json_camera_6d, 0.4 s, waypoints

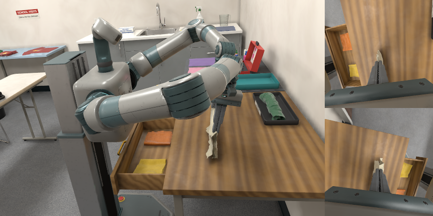R 209 82 1047, -10 89 45, -99 -15 7, 2. L 241 -14 1248, -10 89 44, 99 15 -8, 2. Base. Camera 1497, -9 -90 -42
{"right": {"position": [0.209, 0.082, 1.047], "rotation": [-0.132, 0.433, -0.892, -0.986, -0.149, 0.073], "gripper": 0.002}, "left": {"position": [0.241, -0.014, 1.248], "rotation": [0.133, -0.428, 0.894, 0.986, 0.148, -0.075], "gripper": 0.002}, "base": [0.000, 0.000, 0.000]}

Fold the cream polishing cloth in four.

{"right": {"position": [0.251, 0.111, 1.053], "rotation": [-0.133, 0.431, -0.893, -0.969, -0.248, 0.025], "gripper": 0.001}, "left": {"position": [0.283, 0.015, 1.255], "rotation": [0.133, -0.432, 0.892, 0.970, 0.243, -0.027], "gripper": 0.001}, "base": [0.000, 0.000, 0.000]}
